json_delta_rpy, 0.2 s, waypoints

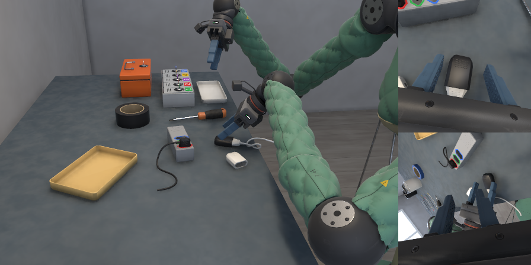R 540 -433 220, 41 56 -72, -46 -56 -69, 32. L 541 -306 46, 58 -37 -73, -54 -84 0, 62. Camera 908 592 528, -27 -85 -45, -95 30 0

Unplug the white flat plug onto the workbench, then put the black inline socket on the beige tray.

{"right": {"position": {"x": 0.1, "y": -0.1, "z": 0.0}}, "left": {"position": {"x": 7.3, "y": -0.7, "z": -19.6}, "rotation": {"roll": -0.1, "pitch": 0.0, "yaw": 0.0}}}
